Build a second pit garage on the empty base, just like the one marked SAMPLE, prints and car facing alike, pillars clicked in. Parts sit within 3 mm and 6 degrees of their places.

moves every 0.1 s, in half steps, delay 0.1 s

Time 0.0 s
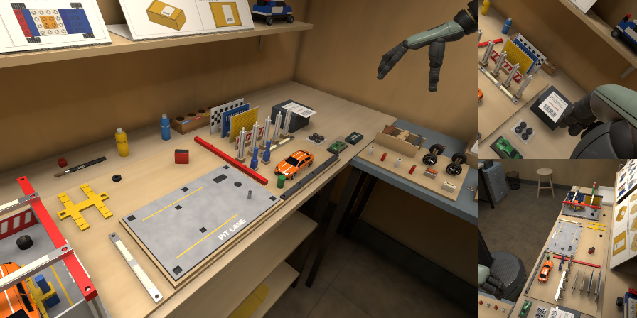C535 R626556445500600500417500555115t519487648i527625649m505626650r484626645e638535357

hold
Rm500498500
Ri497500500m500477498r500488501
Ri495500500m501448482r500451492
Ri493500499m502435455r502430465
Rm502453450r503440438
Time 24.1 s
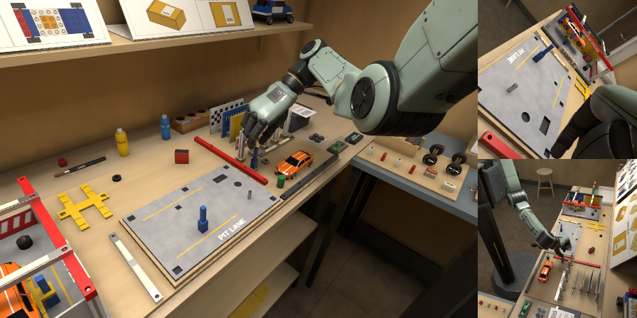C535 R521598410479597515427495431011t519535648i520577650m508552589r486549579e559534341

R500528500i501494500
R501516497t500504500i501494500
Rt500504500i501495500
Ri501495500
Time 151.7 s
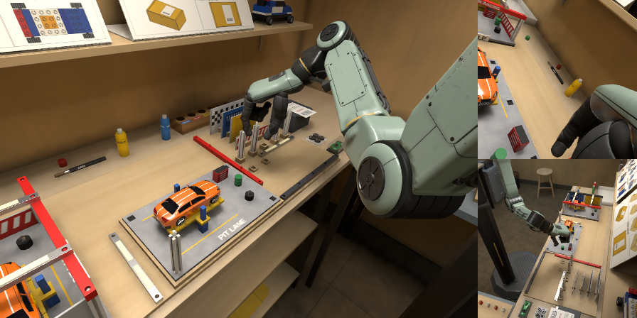C535 R521584402494600500401494513014t520533649i520580650m508553589r487548579e562552321

R545498598502532499500
R547498597502532499500
R547500597504534498500
R547500597504534498500
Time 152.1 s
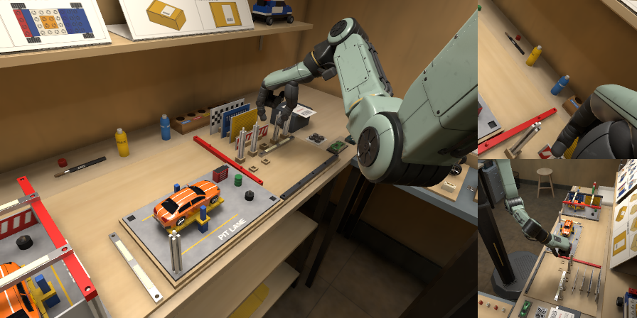C535 R531584424494600501407494537014t520533649i520580650m508553589r487548579e564548333

R546500595502532499500
R547500597502532499500
R544500596503532496500
R542500591503532496500
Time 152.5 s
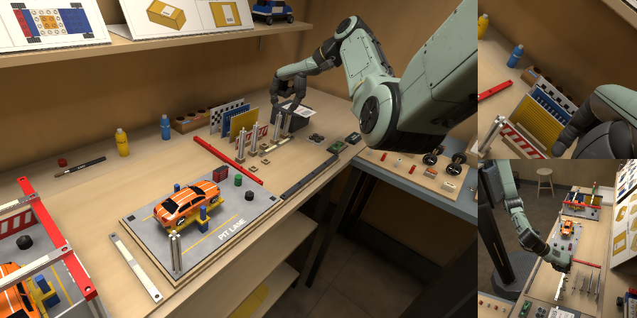C535 R541584445495600502419495559014t520533649i520580650m508553589r487548579e567541345

R536504574502526499500
R523512549502518499500
R512514525504510498500
R504508509
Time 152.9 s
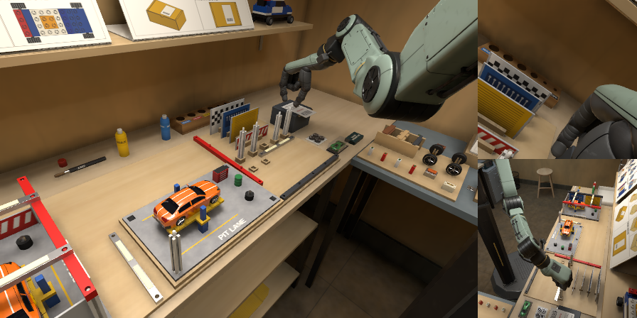C535 R549585461496600503432496573014t520533649i520580650m508553589r487548579e569534355

hold
hold
hold
hold
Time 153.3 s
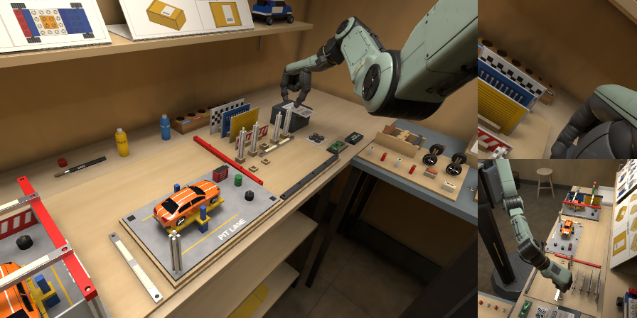C535 R550586462497600504433495574014t520533649i520580650m508553589r487548579e569534355

R500512500
R500524500500498500500
R501530502501496502500
R501530502
